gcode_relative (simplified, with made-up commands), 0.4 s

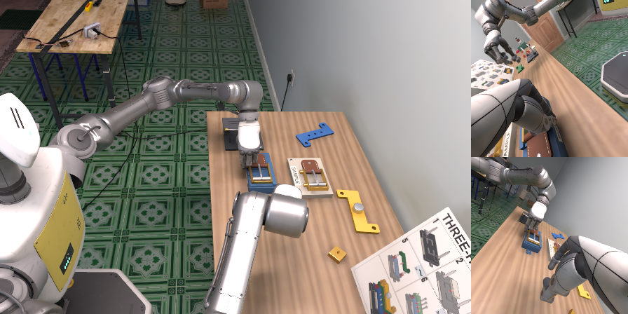R 654 35 134, 5 16 -99, 29 94 17, 8, tips 17 33 123, 18 68 124, 7 47 80, -11 43 71. L 589 304 47, 5 -2 -100, -5 100 -2, 0, tips 17 -44 134, 18 -53 135, 7 -49 68, -11 -47 60. Base. Camera 473 -526 870, 7 72 -69, 100 -4 7

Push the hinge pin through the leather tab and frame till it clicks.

T1 G91 G1 X-1.3 Y-0.3 Z1.0 A0.0 B0.0 C0.0 S8.2
T2 G91 G1 X-8.8 Y-0.6 Z21.4
M100 (base) -0.1 -0.2 0.0
